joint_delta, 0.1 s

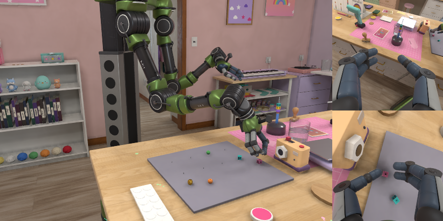R joints 22 23 85 26 -78 81, 680 -452 45, 39 -43 -81, -45 -86 24, 23, tips 0 -20 130, 12 19 131, -12 19 131. L joints 13 2 130 71 -102 60, 538 136 226, 75 -43 -50, -50 -87 0, 44, tips 0 31 145, 12 -30 146, -12 -30 146. Torso joints 551. Base. Camera 635 -1369 467, -31 91 -28, 95 32 -2

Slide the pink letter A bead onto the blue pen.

R499497487501515494501t500499500i500500500m500500500 L500500500500500500499t500500500i500500500m500500500 B500500500
